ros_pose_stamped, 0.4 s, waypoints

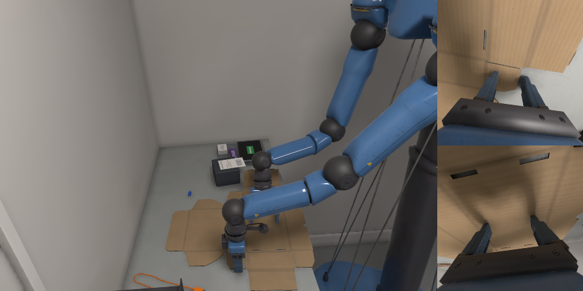R 497 7 19, 4 38 -93, -99 11 0, 84. L 621 189 19, 0 -6 -100, 11 99 -6, 50. Base. Camera 680 951 885, -3 -87 -49, -99 8 -8
right_pose: {position: {x: 0.4967, y: 0.0071, z: 0.0190}, orientation: {x: -0.654, y: 0.732, z: 0.128, w: 0.144}}
right_gripper: {position: 0.0837}
left_pose: {position: {x: 0.6206, y: 0.1885, z: 0.0187}, orientation: {x: -0.056, y: -0.998, z: 0.029, w: 0.001}}
left_gripper: {position: 0.0501}
base: {forward: 0.0000, left: 0.0000, turn_left: 0.000}

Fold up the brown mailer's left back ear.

right_pose: {position: {x: 0.4946, y: 0.0067, z: 0.0059}, orientation: {x: -0.653, y: 0.733, z: 0.127, w: 0.142}}
right_gripper: {position: 0.0841}
left_pose: {position: {x: 0.6226, y: 0.1786, z: 0.0117}, orientation: {x: -0.056, y: -0.998, z: 0.029, w: 0.001}}
base: {forward: 0.0001, left: 0.0000, turn_left: 0.000}
